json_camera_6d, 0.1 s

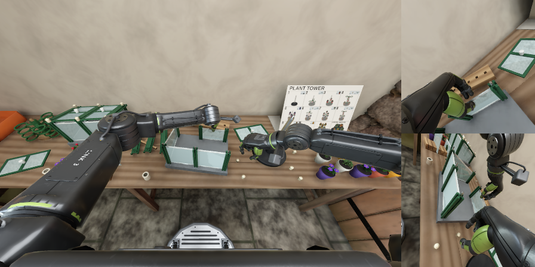R 206 94 590, 0 66 75, -74 -51 44, 15, tips 15 25 124, 15 67 126, 6 44 74, -10 40 66, -21 39 59. L 70 -31 713, 2 60 80, -13 79 -59, 11, tips 15 -33 125, 23 -60 125, 7 -60 125, -10 -40 66, -22 -39 59. Base. Head 0 49. Camera 650, 0 -66 -75
{"right": {"position": [0.206, 0.094, 0.590], "rotation": [-0.670, 0.558, -0.490, -0.742, -0.507, 0.438], "gripper": 0.015, "thumb": [0.015, 0.025, 0.124], "index": [0.015, 0.067, 0.126], "middle": [0.006, 0.044, 0.074], "ring": [-0.010, 0.040, 0.066], "little": [-0.021, 0.039, 0.059]}, "left": {"position": [0.070, -0.031, 0.713], "rotation": [0.991, 0.096, -0.095, -0.133, 0.795, -0.592], "gripper": 0.011, "thumb": [0.015, -0.033, 0.125], "index": [0.023, -0.060, 0.125], "middle": [0.007, -0.060, 0.125], "ring": [-0.010, -0.040, 0.066], "little": [-0.022, -0.039, 0.059]}, "base": [0.000, 0.000, 0.000], "head": [-0.001, 0.851]}

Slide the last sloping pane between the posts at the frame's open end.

{"right": {"position": [0.206, 0.094, 0.590], "rotation": [-0.670, 0.558, -0.490, -0.742, -0.507, 0.438], "gripper": 0.015, "thumb": [0.015, 0.026, 0.125], "index": [0.015, 0.068, 0.126], "middle": [0.006, 0.043, 0.074], "ring": [-0.010, 0.040, 0.066], "little": [-0.021, 0.039, 0.060]}, "left": {"position": [0.054, -0.046, 0.687], "rotation": [0.993, 0.083, -0.083, -0.116, 0.790, -0.602], "gripper": 0.011, "thumb": [0.015, -0.033, 0.125], "index": [0.023, -0.060, 0.125], "middle": [0.007, -0.060, 0.125], "ring": [-0.010, -0.040, 0.066], "little": [-0.021, -0.039, 0.059]}, "base": [0.000, 0.000, 0.000], "head": [0.000, 0.851]}
